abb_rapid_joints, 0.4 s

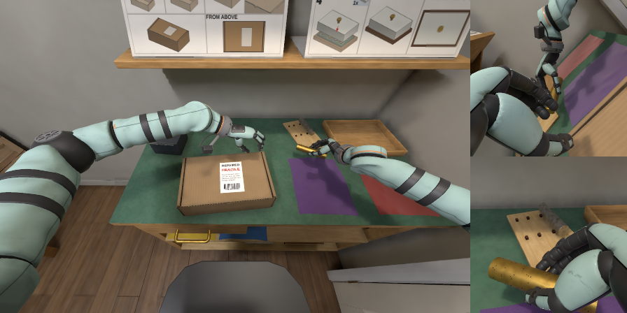R joints 29 73 -35 110 46 -46 114, 552 -302 71, 32 56 -76, 86 -51 0, 19, tips 13 20 104, 18 52 105, 4 51 106. L joints 79 42 -70 92 126 -40 -33, 495 -62 144, 2 -39 -92, -3 92 -39, 29, tips 12 -19 104, 18 -60 105, 3 -60 105. Torso joints 221. Base. Head 0 43. Camera 154 -1 537, 62 0 -79, 0 -100 0
T_ROB_R: MoveAbsJ [29.5,72.5,-34.7,110.3,46.1,-45.6,113.6], vmax, fine, tool0;
T_ROB_R: g_MoveTo 18.6;
T_ROB_R: Set_thumb [12.8,20.1,104.4];
T_ROB_R: Set_index [17.7,51.7,104.9];
T_ROB_R: Set_middle [3.7,50.9,105.5];
T_ROB_L: MoveAbsJ [79.1,41.7,-69.5,91.8,126.0,-39.6,-32.8], vmax, fine, tool0;
T_ROB_L: g_MoveTo 28.5;
T_ROB_L: Set_thumb [12.4,-18.9,104.2];
T_ROB_L: Set_index [17.8,-60.0,105.0];
T_ROB_L: Set_middle [3.1,-60.2,104.9];
Set_torso [221.2];
Set_base [0.0,0.0,0.0];
Set_head [-0.1,43.0];

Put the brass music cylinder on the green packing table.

T_ROB_R: MoveAbsJ [27.0,81.4,-38.5,111.8,52.3,-29.0,98.5], vmax, fine, tool0;
T_ROB_R: g_MoveTo 3.8;
T_ROB_R: Set_thumb [16.9,51.2,92.3];
T_ROB_R: Set_index [16.7,31.2,95.7];
T_ROB_R: Set_middle [4.4,40.2,100.4];
T_ROB_L: g_MoveTo 28.8;
T_ROB_L: Set_thumb [12.6,-19.5,104.3];
T_ROB_L: Set_index [17.8,-59.4,105.0];
Set_base [0.0,-0.2,0.0];
Set_head [-0.2,43.0];
